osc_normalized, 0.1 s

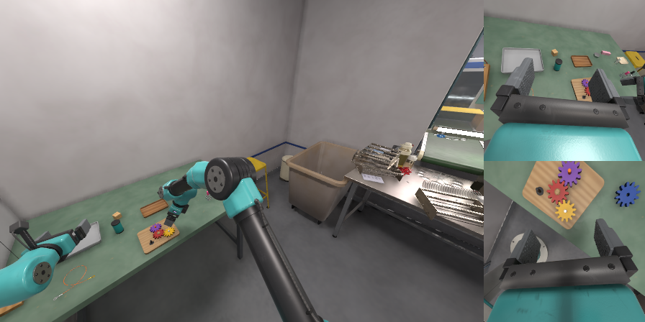R 734 22 145, 23 44 -87, 89 -46 0, 94. L 646 341 297, 98 -3 -21, -1 -100 10, 94. Camera 52 -39 769, 80 -38 -47, -43 -90 0

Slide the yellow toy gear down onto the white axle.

done
